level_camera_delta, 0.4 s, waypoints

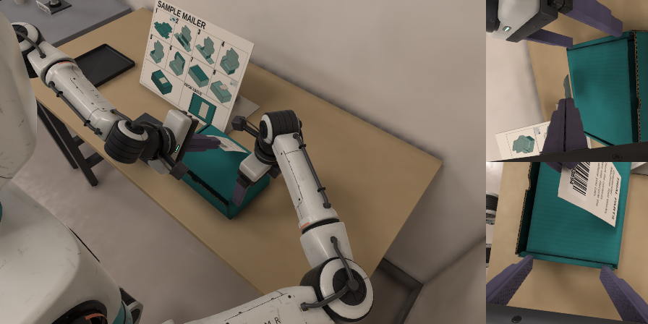R 26 705 483, -16 97 15, 68 0 74, 112. L -73 607 542, 52 64 57, -44 77 -47, 0. Base. Camera 790, 0 78 62, 100 0 0

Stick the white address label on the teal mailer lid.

R501515499498500498500 L508506510500500500500
